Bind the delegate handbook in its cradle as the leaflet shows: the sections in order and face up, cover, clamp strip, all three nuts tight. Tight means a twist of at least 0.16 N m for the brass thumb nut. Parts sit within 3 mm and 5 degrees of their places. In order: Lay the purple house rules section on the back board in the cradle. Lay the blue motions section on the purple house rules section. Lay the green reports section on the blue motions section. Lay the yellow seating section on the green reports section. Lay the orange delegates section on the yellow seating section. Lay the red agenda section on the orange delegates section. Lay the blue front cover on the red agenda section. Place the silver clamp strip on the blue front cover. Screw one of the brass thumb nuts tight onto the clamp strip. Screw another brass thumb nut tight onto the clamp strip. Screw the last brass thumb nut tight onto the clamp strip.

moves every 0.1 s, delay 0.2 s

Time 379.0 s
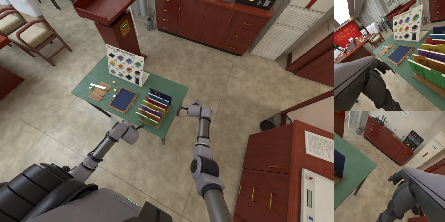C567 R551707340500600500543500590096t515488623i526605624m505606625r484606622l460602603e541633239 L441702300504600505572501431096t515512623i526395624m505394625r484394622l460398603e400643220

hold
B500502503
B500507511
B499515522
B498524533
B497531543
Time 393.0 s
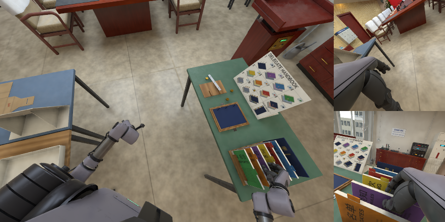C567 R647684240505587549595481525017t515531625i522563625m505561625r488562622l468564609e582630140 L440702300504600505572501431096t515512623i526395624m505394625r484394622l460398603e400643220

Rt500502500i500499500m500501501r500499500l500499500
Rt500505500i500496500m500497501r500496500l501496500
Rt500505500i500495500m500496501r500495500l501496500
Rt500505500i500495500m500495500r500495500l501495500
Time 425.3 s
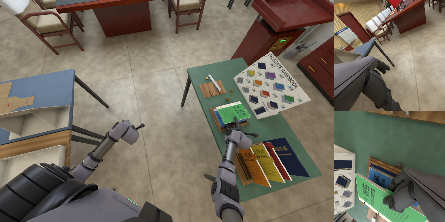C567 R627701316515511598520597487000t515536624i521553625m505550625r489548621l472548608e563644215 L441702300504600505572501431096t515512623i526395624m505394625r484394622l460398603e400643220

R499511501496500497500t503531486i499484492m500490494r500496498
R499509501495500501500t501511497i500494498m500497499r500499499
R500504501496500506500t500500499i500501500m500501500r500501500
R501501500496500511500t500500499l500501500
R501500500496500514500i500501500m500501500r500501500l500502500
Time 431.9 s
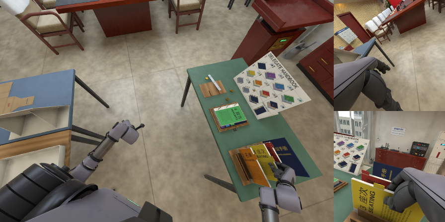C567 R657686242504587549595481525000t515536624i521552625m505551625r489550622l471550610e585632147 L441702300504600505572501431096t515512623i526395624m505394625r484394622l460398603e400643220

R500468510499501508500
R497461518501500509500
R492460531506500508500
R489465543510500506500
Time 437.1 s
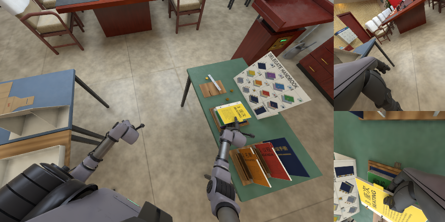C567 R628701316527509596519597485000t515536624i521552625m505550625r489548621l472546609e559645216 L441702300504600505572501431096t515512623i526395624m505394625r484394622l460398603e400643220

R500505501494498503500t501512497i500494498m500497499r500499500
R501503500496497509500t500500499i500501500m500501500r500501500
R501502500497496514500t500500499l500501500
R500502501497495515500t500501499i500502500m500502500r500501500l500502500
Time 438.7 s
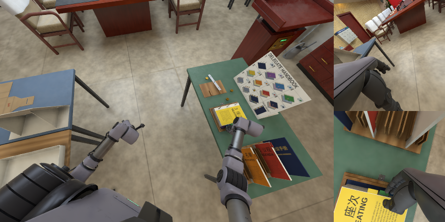C567 R625703306510564576494577436019t515531624i522562626m505570625r488562622l467568608e568636227 L440702300504600505572501431096t515512623i526395624m505394625r484394622l460398603e400643220

R504446481496480484500l501495501
R505443480495478483500
R506445478495477482500
R506451474494476481500t500499501i500501500m500501500r500502500l500501500
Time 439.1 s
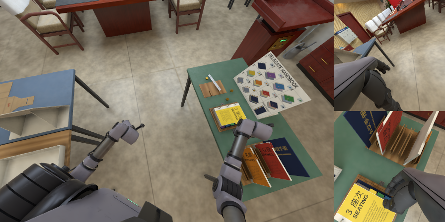C567 R625685297505568573523571433016t515531624i522562626m505562626r488562622l468564609e565643218 L441702300504600505572501431096t515512623i526395624m505394625r484394622l460398603e400643220

R506460470494476481500
R507469467495476481500i500501500r500501500
R508481464495476481500
R508490461495476481500
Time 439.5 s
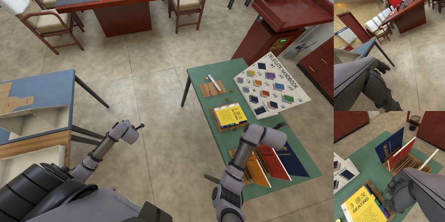C567 R627666286499573568561554442017t515530625i522562626m505563626r488563622l468564609e564646210 L441702300504600505572501431096t515512623i526395624m505394625r484394622l460398603e400643220

R508497459494476481500
R508500458494476481500
R509501458495476481500
R508501458495476481500
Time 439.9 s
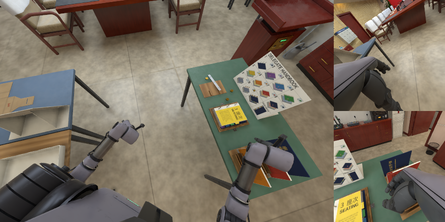C567 R631663270498579561589530464017t515530625i522563626m505563626r488563622l468564609e567649189 L441702300504600505572500431096t515512623i526395624m505394625r484394622l460398603e400643220

R508501458495476481500
R508502459495477482500
R508502462495479483500
R507503466496481485500
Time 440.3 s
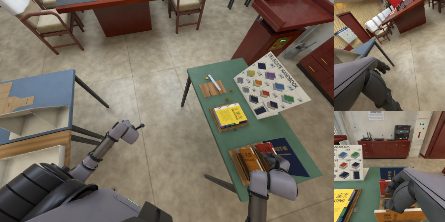C567 R634664252501584554600502497017t515530625i522563626m505563626r488563622l468564609e576641156 L440702300504600505572500431096t515512623i526395624m505394625r484394622l460398603e400643220

R505512472497485489500
R504521476498489493500
R502525483499494497500
R501522490
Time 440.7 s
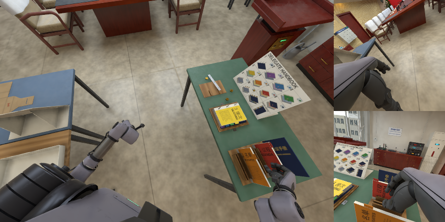C567 R637667238505587549596483522017t515530625i522563626m505563626r488563622l468564609e591616132 L441702300504600505572500431096t515512623i526395624m505394625r484394622l460398603e400643220

R501514495
hold
hold
hold
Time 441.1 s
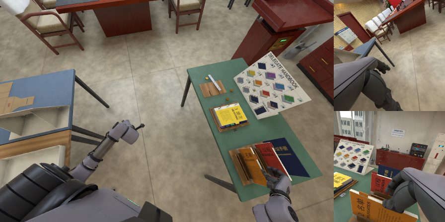C567 R638675234504587549595481525017t515530625i522563626m505563626r488563622l468564609e588616130 L440702300504600505572501431096t515512623i526395624m505394625r484394622l460398603e400643220

hold
R500506502
R500513503500500499500
R499519505
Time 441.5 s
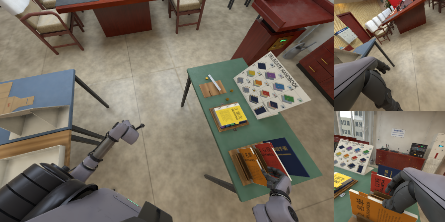C567 R638675234504587549595481525017t515530625i522563626m505563626r488563622l468564609e588616130 L441702300504600505572501431096t515512623i526395624m505394625r484394622l460398603e400643220

R499521505
R500520505
R499516504
R499509502
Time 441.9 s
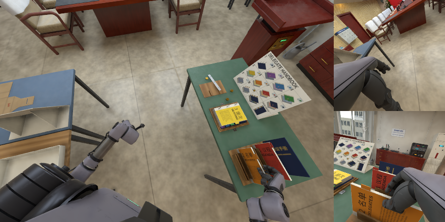C567 R637682236505587549595481525018t515530625i522563626m505563626r488563622l468564609e580626133 L441702300504600505572501431096t515512623i526395624m505394625r484394622l460398603e400643220

R500503501
R501500500
Rt500504500i500497500m500497500r500498500l500498500
Rt500508500i499494500m500494500r500495500l501495500
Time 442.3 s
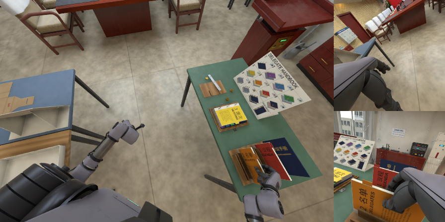C567 R637686237505587549595481525018t515530625i522563626m505563626r488563622l468564609e575631136 L441702300504600505572501431096t515512623i526395624m505394625r484394622l460398603e400643220

Rr500495500l501495500
Rt500502499i499494500m500494500r500495500l501495500
Ri499494500m500494500r500495500l501495500
Ri499494500m500494500r500495500l501495500
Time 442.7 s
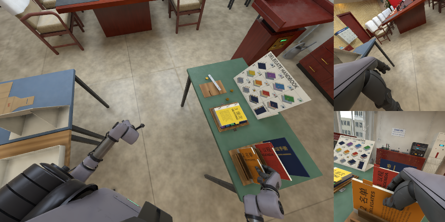C567 R637686237505587549595481525008t515534626i521557626m505558626r488558622l469560609e576631136 L440702300504600505572501431096t515512623i526395624m505394625r484394622l460398603e400643220

R501500500500501500500t501514496i500495497m500498498r501493500l501493500
Rt503530488i499488493m500496496
Rt506543478i499481489m500492494
Rt507544475i498478488m500490494r501492496l500496499
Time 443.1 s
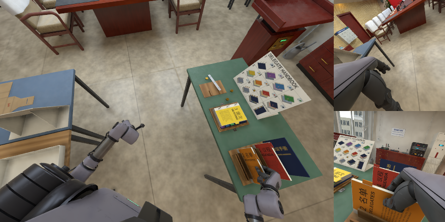C567 R637686237505587549595481524003t515534625i521553626m505552625r489551622l471553610e575631136 L440702300504600505572501431096t515512623i526395624m505394625r484394622l460398603e400643220

hold
Rt507542476r501491496
Rr501492496l500497499
R502497500l500497499
R502489502499500502500
R502479504499500505500
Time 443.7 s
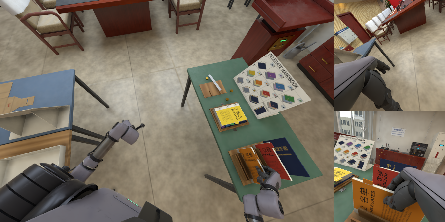C567 R637686237505587549595481525001t514537624i521553625m505552624r489551622l471551610e575631136 L440702300504600505572501431096t515512623i526395624m505394625r484394622l460398603e400643220

R501467510499500507500
R497461517501501508500
R492461531505501508500
R489466543510500506500m500491495
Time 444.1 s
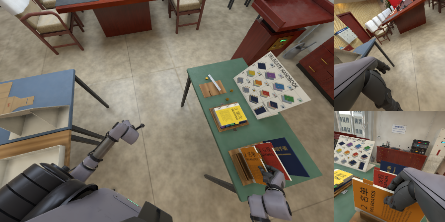C567 R637679239499588548596487525001t514537624i521553625m505553624r489551622l471551610e582626135 L441702300504600505572501431096t515512623i526395624m505394625r484394622l460398603e400643220

R486469551513500504500
R486470554514500504500
R487471554514501504500
R488474554514502506500
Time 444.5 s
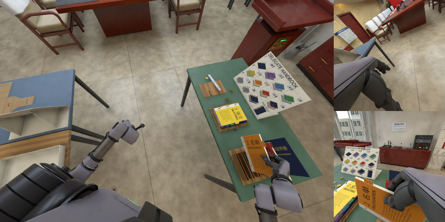C567 R633664255492581558597493524001t515537624i521554625m505552624r489550622l471549609e583632144 L441702300504600505572501431096t515512623i526395624m505394625r484394622l460398603e400643220

R490485549514507511500
R493497542513511516500m500492496
R495507536513515520500
R497513531512517522500
